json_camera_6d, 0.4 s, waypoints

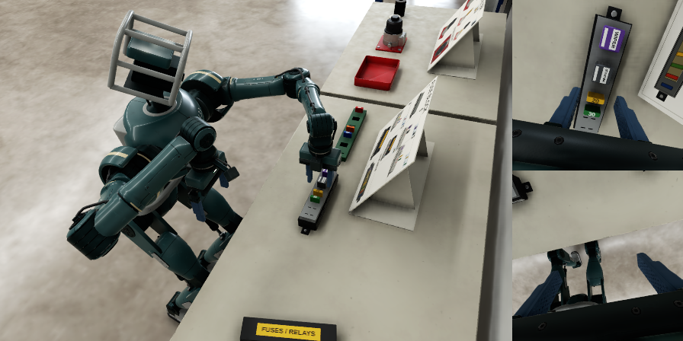R -107 72 1056, 8 72 69, -42 65 -63, 110. L 192 29 1277, 9 72 69, 91 22 -36, 50. Base. Camera 1012, -8 -72 -69
{"right": {"position": [-0.107, 0.072, 1.056], "rotation": [0.903, 0.236, -0.358, -0.421, 0.651, -0.632], "gripper": 0.110}, "left": {"position": [0.192, 0.029, 1.277], "rotation": [0.409, -0.656, 0.634, 0.908, 0.222, -0.356], "gripper": 0.050}, "base": [0.000, 0.000, 0.000]}

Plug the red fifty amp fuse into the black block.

{"right": {"position": [-0.107, 0.072, 1.056], "rotation": [0.903, 0.236, -0.359, -0.421, 0.650, -0.632], "gripper": 0.110}, "left": {"position": [0.260, -0.080, 1.381], "rotation": [0.407, -0.657, 0.635, 0.909, 0.222, -0.353], "gripper": 0.050}, "base": [0.000, 0.000, 0.000]}
